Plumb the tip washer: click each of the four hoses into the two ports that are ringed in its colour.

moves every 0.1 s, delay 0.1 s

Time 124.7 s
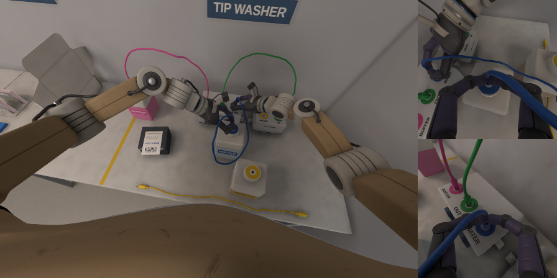C561 R529632374445557561575500566000t500491630i500507631e582583277 L523616333574566507509500400000t500508630i500494632e424571300 E506560

Rt500490500i500512499 Lt500511500i500487498
Rt500488500i500515499 Lt500513500i500485498
R500498498t500488500i500515500 Lt500514500i500484498
Rt500492500i500507501 Lt500505500i500493500
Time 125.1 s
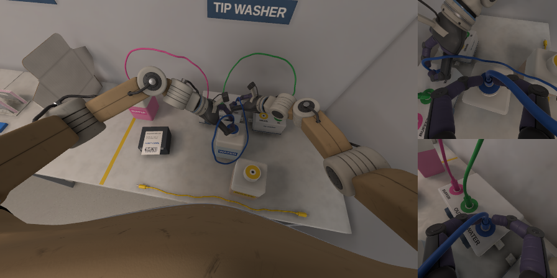C560 R529632374445556562575500566023t500480630i500519630e582583277 L523616334574566507509500400022t500521630i500481630e425571300 E506560

Ri500501501 Li500499501
Lt500498500
hold
Rt500501500
Rt500502500
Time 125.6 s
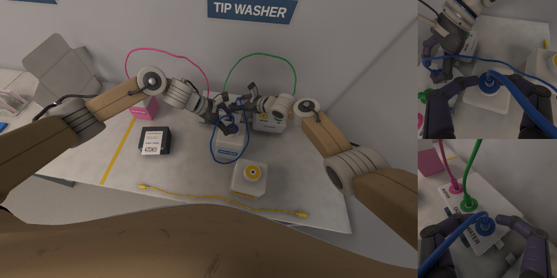C560 R529632374445557562575500566027t500477630i500520631e582583277 L523616334574566507509500400023t500520630i500480631e425571300 E506560

Rt500503500
R501498496t500501500i500502500 L497498499t500502500i500498500
R508497489 L487497501
R518495482 L474495504
R531492480 L462492510
R541489479 L454489514
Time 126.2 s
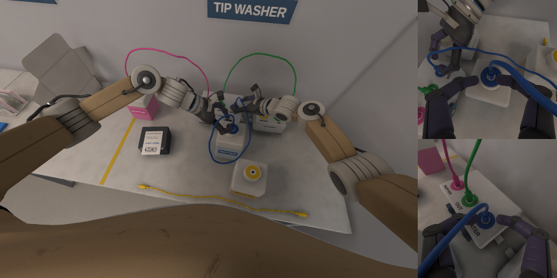C560 R533632370446557562575500566028t500477630i500522631e586586273 L518615335574566507510500400027t500522630i500479631e420571299 E506560

R540481479e534499483 L453483511
R533474478e531497484 L454478505
R519471478e522497487 L460478501
R507471480e514498491 L467480499
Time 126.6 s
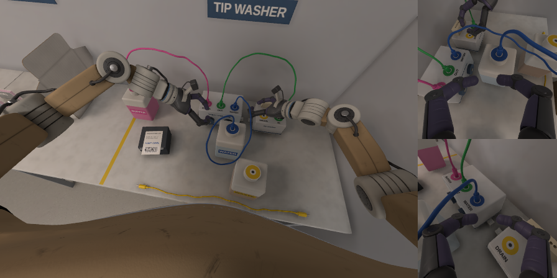C560 R550623361446557562575500566028t500477630i500522631e602587263 L496608339574566507510500400027t500522630i500478631e403565297 E506560

R500477485e508498496 L477485498
R499484490 L484490498
R500491495 L492494499
R500496498
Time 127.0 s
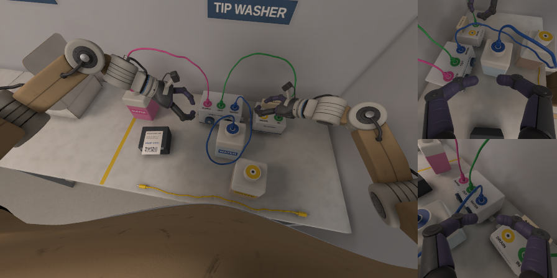C560 R551616356446557562575500566028t500477630i500522631e605587261 L488603339574566507510500400027t500522630i500478631e398563296 E506560

hold
hold
hold
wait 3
R500498499 L501498498
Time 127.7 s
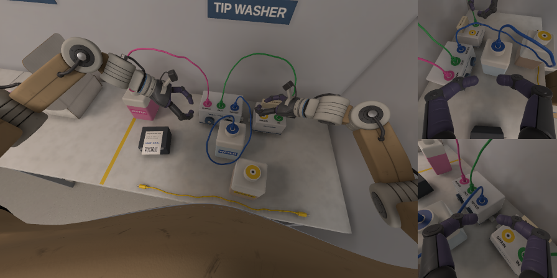C560 R551615356445557562575500566028t500477630i500522631e605586261 L487603339574566507509500400027t500522630i500478631e398562296 E506560

R500493499e497495502 L501493498e502496501
R500486499e495489502 L500486499e504491500
R500478498e494483502 L500478499e506486500
R500473498e495480503 L500473499e506483501
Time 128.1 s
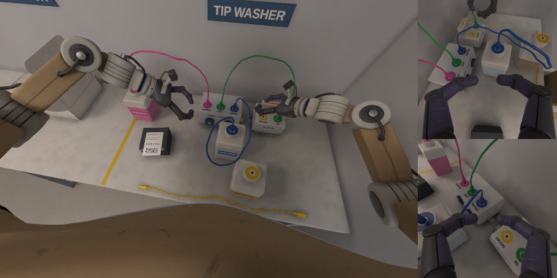C560 R551615356445557562575500566028t500477630i500522631e604588261 L487602339574566507510500400027t500522630i500478631e398564296 E506560

R500473499e496479503 L500474498e505482501
R499475499e496479503 L500476498e504482500
R500478499e496480502 L500478499e504482500
R500479498e497480502 L500479499e504482500
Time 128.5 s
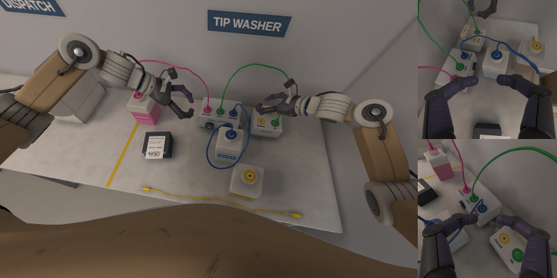C560 R551613356445557562575500566028t500477630i500522631e603589262 L487601339575566507510500400027t500522630i500478631e400566296 E506560

R500478498e497480502 L500478499e504482500
R499479499e496480502 L500479498e504483500
R499482499e495481501 L499482499e504484499
R500489498e495486500 L499489499e504489499
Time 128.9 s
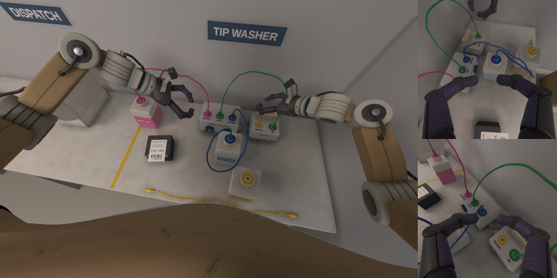C560 R551613356445557562575500566028t500477630i500522631e601589262 L487601339575566507510500400027t500522630i500478631e401567296 E506560

Re496494500
hold
hold
hold
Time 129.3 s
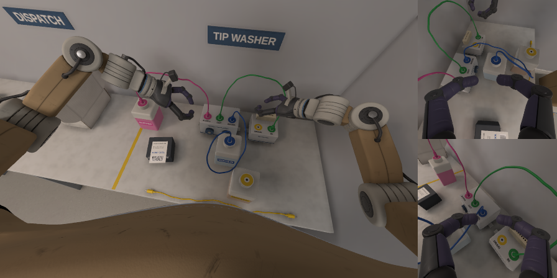C560 R551615356445557561575500566028t500477630i500522631e600589261 L487603339574566507509500400027t500522630i500478631e402568295 E506560

hold
R507500500497504498500 L502497494501499499500
R515503501494509495500 L505495490e496502497
R523506501491513491500 L507494485502499499500e493500496
R530509502488517489500 L509492481503498498500e493503494
